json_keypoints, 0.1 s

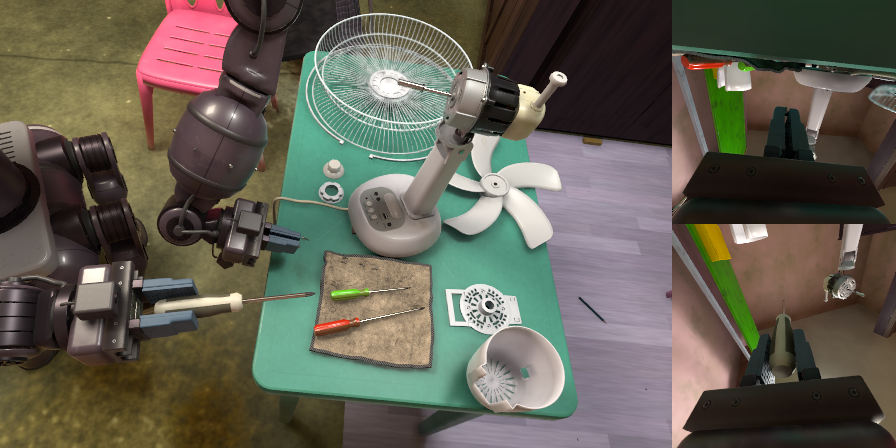R 588 333 980, 30 95 0, -95 30 0, 25. L 474 509 801, 49 84 -23, -85 51 8, 4. Camera 788 368 1447, -42 30 -86, 43 90 10
{"right": {"points": [552.5, 218.5, 979.6, 609.7, 326.4, 979.9, 566.8, 339.8, 979.7]}, "left": {"points": [415.6, 407.5, 828.8, 463.6, 514.8, 802.0, 484.2, 502.4, 799.9]}}

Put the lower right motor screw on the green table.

{"right": {"points": [552.5, 218.7, 979.5, 597.8, 330.2, 980.0, 578.7, 336.2, 979.9]}, "left": {"points": [418.5, 414.3, 798.6, 469.0, 519.8, 770.1, 486.3, 509.6, 769.9]}}
